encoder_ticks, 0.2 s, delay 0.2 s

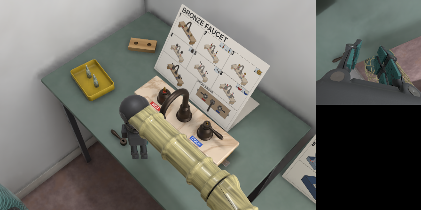R joints 146 74 41 138 -77 -84 130, 477 -336 94, 0 -1 -100, -96 -29 0, 42. Torso joints 497. Camera -13 -563 1129, 54 18 -82, 29 -96 -1
3705,2888,2511,3617,1166,1090,3528,42,497

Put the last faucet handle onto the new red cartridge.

3649,2788,2512,3602,1165,1191,3851,42,498
